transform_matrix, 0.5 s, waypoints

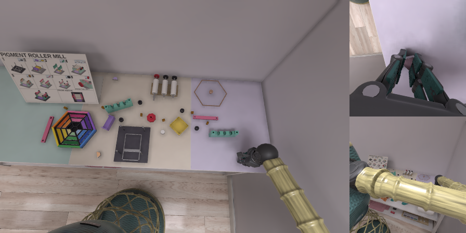R 556 -608 34, 0 0 -100, 97 -25 0, 18. Base. Camera 364 -211 1000, 36 2 -93, 18 -98 5
matrix: 0.248 0.969 0.000 0.556 0.969 -0.248 0.004 -0.608 0.004 -0.001 -1.000 0.034; gripper: 0.018
base: 0.000 0.000 0.000

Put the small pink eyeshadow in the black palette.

matrix: 0.212 0.977 0.006 0.558 0.977 -0.212 0.005 -0.521 0.007 0.005 -1.000 0.097; gripper: 0.008
